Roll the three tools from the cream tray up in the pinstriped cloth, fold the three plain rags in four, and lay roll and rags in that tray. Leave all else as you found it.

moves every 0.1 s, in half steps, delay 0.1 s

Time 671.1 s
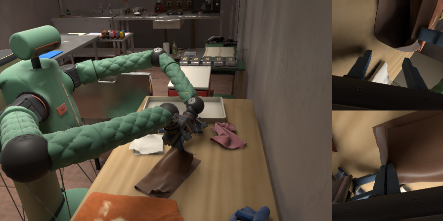C527 R510670489522593531446538425002e411596383 L502677503453558433467418453060e481615653

L482500472e509508471
L490498484e507512480
hold
hold
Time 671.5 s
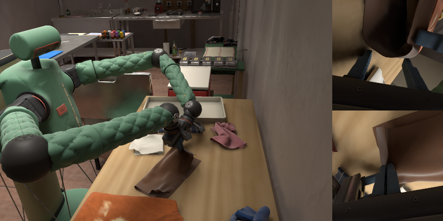C527 R510669489522593531446538425002e411596383 L500678498452557433467418453060e482614650

hold
L497496500
hold
L496496499
hold
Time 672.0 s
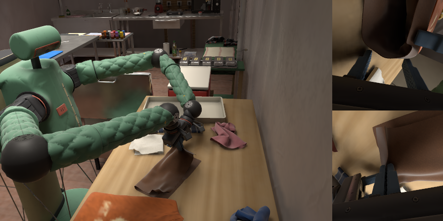C527 R510670489522593531446538425002e411596383 L500678498452557433467418453060e482615650

L497496500
hold
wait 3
R497498503501500498500
R499502504
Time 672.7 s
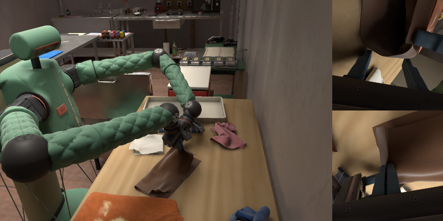C527 R510670489522593531446538425002e411596383 L499677498452557433467418453060e482614650

R499506504504498495500
R501510506507498495500
R501514506509500495500
R501518508508500494500
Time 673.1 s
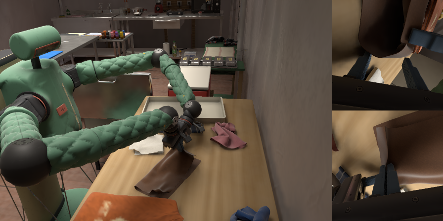C527 R510672490524591534448542426002e410598382 L499677498452557433467418453060e482614650

R499518510509500492500
R501516508509500492500
R501516506509500492500
R501512506508500494500
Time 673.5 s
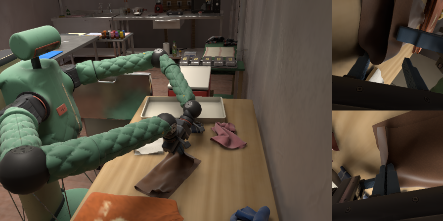C527 R511677491529587541450550429002e408604379 L499677498452557433467418453060e482614650

R501506506505500497500
R501504506504500498500
R499500504
hold
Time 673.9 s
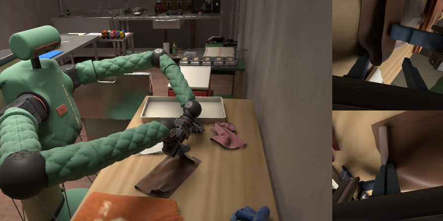C527 R511679492531585543451553431002e408606379 L500677498452557433467418453060e482615650

hold
hold
R499496502500500500518
hold
hold
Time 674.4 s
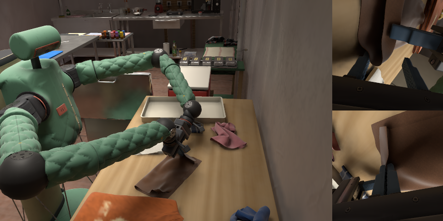C527 R511678492531585543451553431009e408606379 L499677498452557433467418453060e482615650

R497498503
hold
hold
hold
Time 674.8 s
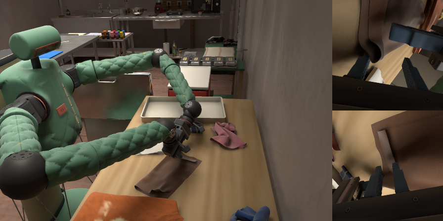C527 R511679492531585544451553431020e408606379 L499677498452557433467418453060e482615650

hold
hold
R496488499
R492478494498500499504
R484462484
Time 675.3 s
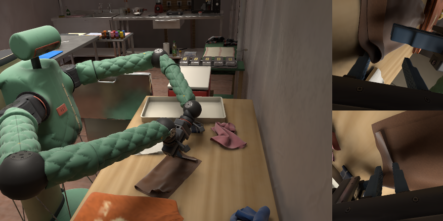C527 R511677491531585543451553431020e407605378 L500677498452557433467418453060e482614650

R476450475499500502507e475492487
R465440463493500505500e469484487
R459436455489500507500e466482487
R457438449488502508500e462482486
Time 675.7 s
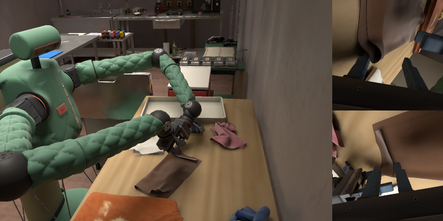C527 R504665483529587540450549429027e398602374 L499677498452557433467418453060e482615650

R464444446487500510500
R475448443485492508500
R489456441485486508503
R499458439484482507500
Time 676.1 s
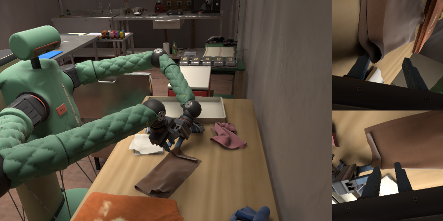C527 R499654470522592532451539422027e390599371 L499677498452557433467418453060e482615650

R506460437484480507500
R510460435484480507500e509484508
R515462435482480506500e517482511
R522462433482480506500e523482514
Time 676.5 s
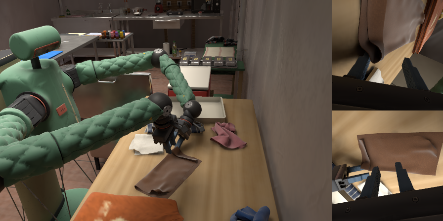C527 R501646456513596523462527411030e389597372 L499677498452557433467418453060e482615650

R530466429482480506500e530482517
R539468428482480506500e536484519
R549470426482480506500e545484524
R557474425482480506500e551480529
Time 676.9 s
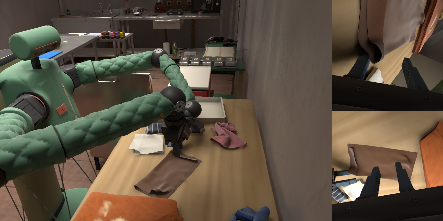C527 R508641442507599514474515405030e392594374 L500677498452557433467418453060e482615650

R562476422482480506500e556480533
R565480429485482506500e561484536
R560486438486486504500e560490534
R546492455489490501500e551494529
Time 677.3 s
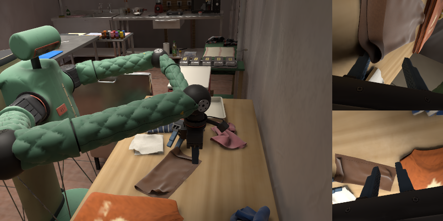C527 R523636424500600503488503401030e403589380 L500677498452557433467418453060e482614650

R530494473493494499500
R513496487
hold
hold
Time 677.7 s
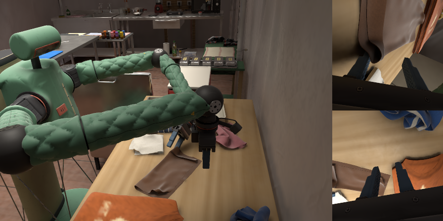C527 R527636420500600500491500400030e406588382 L499677498452557433467418453060e482614650

hold
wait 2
L500498500
L503498500
L504496498
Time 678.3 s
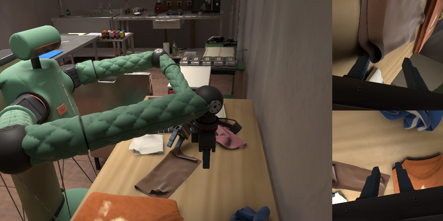C527 R528636420500600500491500400030e406588382 L500678498452557433467418453060e482615650

L507496495
L511496493
L514498493
L514498493
